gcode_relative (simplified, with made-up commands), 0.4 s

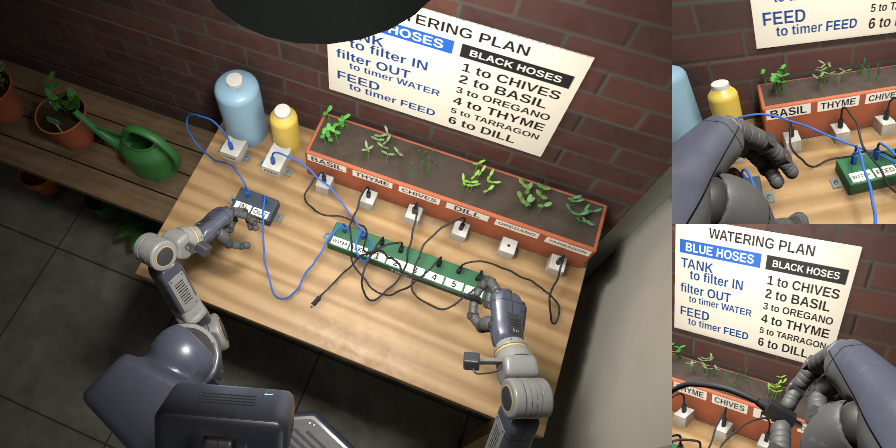R 538 -112 1224, 17 63 -76, 85 30 44, 2, tips 18 34 107, 19 56 107, 6 45 63, -10 43 56, -22 42 51. L 374 376 1072, 37 -46 -81, -89 -42 -18, 28, tips 15 -25 124, 24 -68 125, 6 -68 125, -9 -40 66, -21 -39 59. Base. Camera 90 -176 2372, 31 29 -91, 66 -75 -2

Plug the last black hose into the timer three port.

T1 G91 G1 X0.0 Y0.0 Z0.0 A0.0 B0.0 C0.0 S0.0
T2 G91 G1 X0.0 Y0.0 Z0.0 A0.0 B0.0 C0.0 S28.3
